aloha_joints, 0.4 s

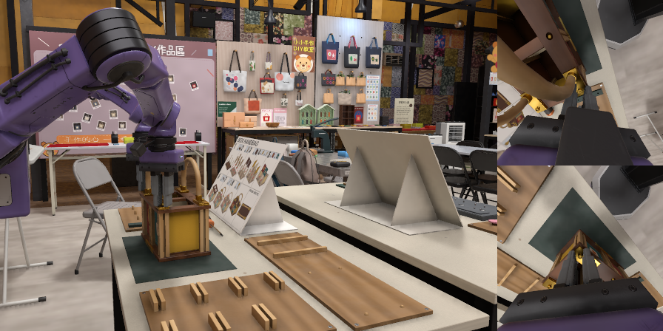R joints 131 40 55 121 -42 -83 41, 409 -129 144, 0 0 -100, -76 65 0, 15. L joints 124 30 63 114 -41 -85 -33, 418 71 145, -1 0 -100, -76 65 0, 15. Torso joints 685. Base. Camera 142 -1082 363, 46 88 -14, 89 -46 0
[2.157, 0.528, 1.094, 1.982, -0.715, -1.484, -0.581, 0.16, 2.286, 0.691, 0.952, 2.111, -0.733, -1.448, 0.724, 0.16, 0.685, 0.000, 0.000, 0.000]

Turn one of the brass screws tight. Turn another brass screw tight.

[2.326, 0.440, 0.923, 1.987, -0.625, -1.311, 0.156, 0.16, 2.126, 0.758, 1.120, 2.107, -0.775, -1.597, -0.060, 0.16, 0.684, 0.000, 0.000, 0.000]
